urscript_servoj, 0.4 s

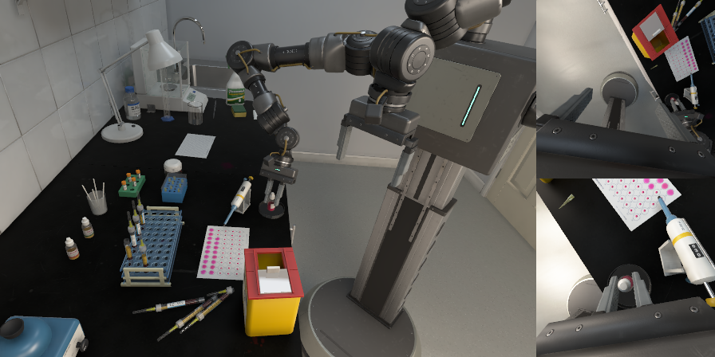R joints 66 67 -121 134 -18 -51 -82, 339 -314 51, 40 16 -90, 37 -93 0, 24. L joints 142 -5 -130 104 -34 41 -159, 456 12 390, 0 0 -100, 0 -100 0, 110. Torso joints 862. Camera 998 235 705, -63 -55 -55, -70 71 9
servoj([1.1586, 1.1663, -2.1142, 2.3465, -0.3214, -0.8965, -1.4239]) # right
rq_move(200) # right
servoj([2.4824, -0.0828, -2.2765, 1.8173, -0.5952, 0.7151, -2.7823]) # left
rq_move(0) # left
set_torso([0.862])

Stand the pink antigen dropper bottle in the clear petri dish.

servoj([1.0641, 1.2081, -2.0993, 2.3247, -0.1661, -0.8689, -1.6010]) # right
rq_move(207) # right
servoj([2.4834, -0.0841, -2.2752, 1.8182, -0.5958, 0.7146, -2.7804]) # left
